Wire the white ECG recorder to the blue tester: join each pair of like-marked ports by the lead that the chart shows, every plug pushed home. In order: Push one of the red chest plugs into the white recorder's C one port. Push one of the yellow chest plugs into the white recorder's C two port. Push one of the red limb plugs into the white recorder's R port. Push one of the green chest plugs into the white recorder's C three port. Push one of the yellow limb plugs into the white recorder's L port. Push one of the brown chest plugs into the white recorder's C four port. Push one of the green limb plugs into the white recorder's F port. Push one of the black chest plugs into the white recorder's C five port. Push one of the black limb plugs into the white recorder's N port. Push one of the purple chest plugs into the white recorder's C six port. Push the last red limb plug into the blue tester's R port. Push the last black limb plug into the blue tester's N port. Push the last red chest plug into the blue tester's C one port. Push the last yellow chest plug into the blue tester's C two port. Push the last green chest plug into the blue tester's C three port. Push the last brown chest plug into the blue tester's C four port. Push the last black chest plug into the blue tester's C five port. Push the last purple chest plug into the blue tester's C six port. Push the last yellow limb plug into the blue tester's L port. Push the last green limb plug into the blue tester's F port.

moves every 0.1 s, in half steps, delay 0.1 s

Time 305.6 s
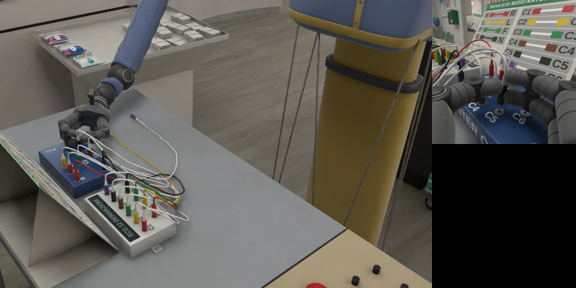C533 R413687544492503400400500508001t500487659i515510660m485511660e465611704

R502506496
R504506502t500516489i500487492
R509506509501500508500
R513506513501500512500t500517488i500486491m500486492
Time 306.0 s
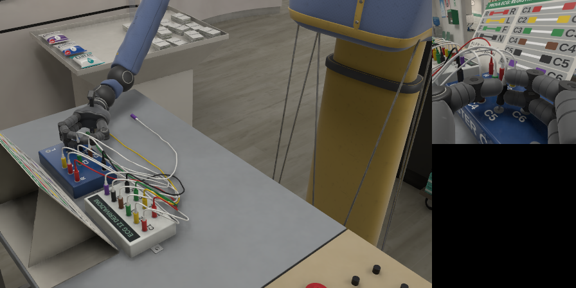C533 R413688544491503400400497508001t500487659i515510660m485511660e466611703

R511506511501500510500
Rt500518488i500486492m500485491
hold
Rt500519487i500485491m500484490
R504502504
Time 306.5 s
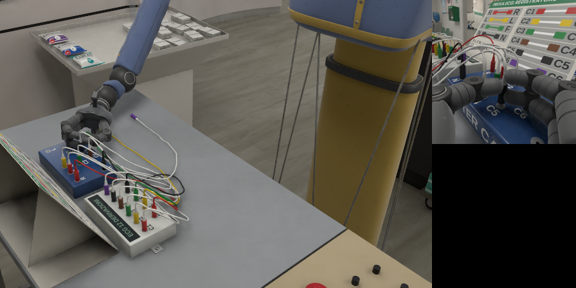C533 R414689545491502400401493508001t500487660i515509660m485511661e466611704

R504508504
R504514504
R503518506
R503520506
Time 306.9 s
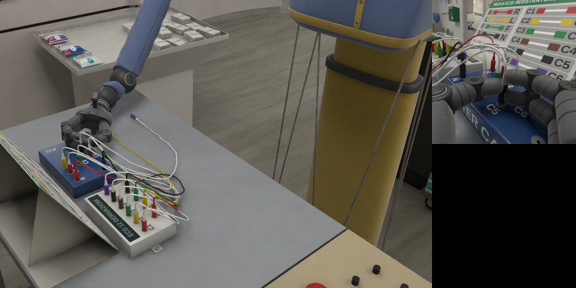C533 R414690545491502400401493508001t500487660i515509660m485511661e467613703

R502518504
R501516506
hold
hold
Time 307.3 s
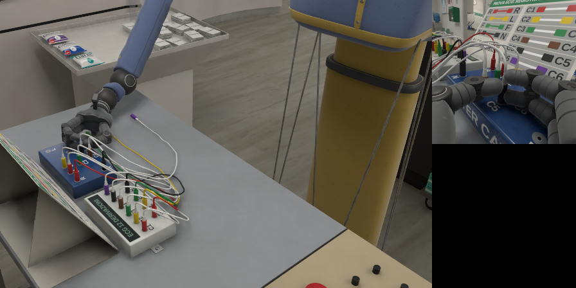C533 R414691545491502400401493508001t500487660i515510660m485511661e467613703

R504508504
R504502504
hold
hold
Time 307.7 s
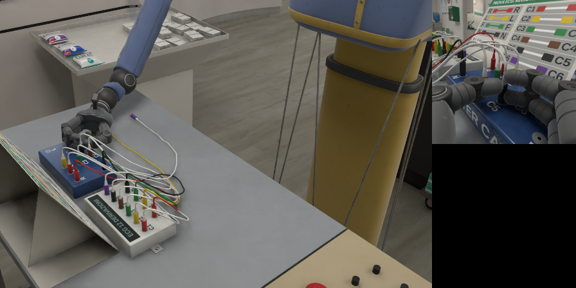C533 R414691545491502400401493508001t500487660i515509660m485511661e467613703

Ri500485491m500484490
Rt500511492i500493495m500492494
Rt500498497i500504499m500503498
Rt500491499i500511500m500509499
Rt500490499i500512500m500510499
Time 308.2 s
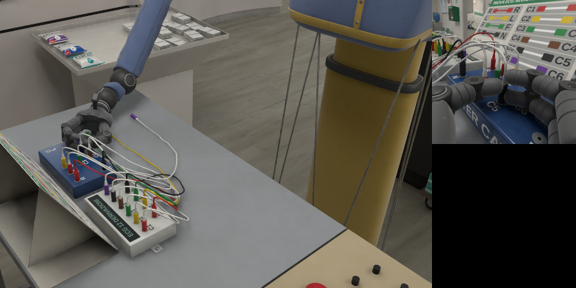C533 R414691545491502400401493508003t500486658i515511659m485513660e467613703

R502496502m500508501
Rt500497500i500503500m500503500
hold
R504496502
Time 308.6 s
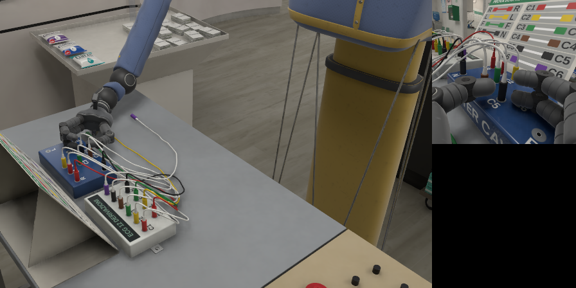C533 R414691546491503400401493508021t500477658i515521660m485521660e467612704

R503494512
R504490520
R504490524e497486510
R504490520
